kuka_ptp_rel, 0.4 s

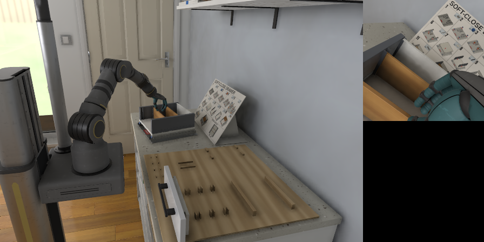R joints -58 42 6 74 -46 43 86, 397 489 137, 0 14 -99, 99 12 1, 15, tips 13 26 104, 18 53 105, 3 53 106. Torso joints 495. Base. Camera 190 -901 627, 22 90 -37, 97 -23 2

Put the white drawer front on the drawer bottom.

PTP_REL {A1 0.15, A2 -0.82, A3 0.32, A4 -0.28, A5 0.57, A6 0.93, A7 -0.90}
GRIP(15.0)
